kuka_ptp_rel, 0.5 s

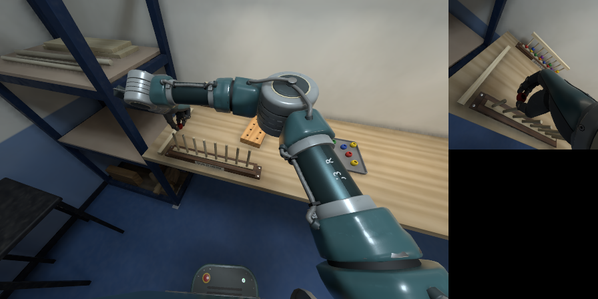R joints 99 -8 -94 75 63 -92 95, 565 201 1046, 1 -2 -100, 97 -24 1, 14, tips 15 32 124, 24 61 125, 6 62 125, -10 43 56, -22 42 51. Torso joints 701. Base. Camera 132 5 1419, 65 3 -76, 5 -100 0

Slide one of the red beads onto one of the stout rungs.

PTP_REL {A1 -0.26, A2 -2.47, A3 0.22, A4 -2.61, A5 -0.15, A6 -0.15, A7 -0.23}
GRIP(0.2)
